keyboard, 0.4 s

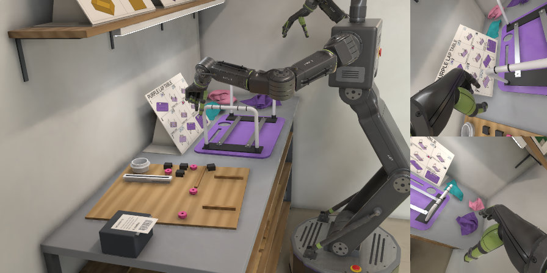R 447 332 2209, 1 100 0, -90 1 43, 96, tips 15 -12 123, 21 106 124, 4 106 125, -13 107 122, -28 104 102. L -52 527 1642, -12 99 -1, 31 2 -95, 25, tips 15 -19 124, 15 -74 126, 6 -43 75, -10 -40 66, -21 -39 60. Base. Camera 742, -2 36 93, 100 5 0

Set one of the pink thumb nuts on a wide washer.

L> a16 f70 s67 k1 x1
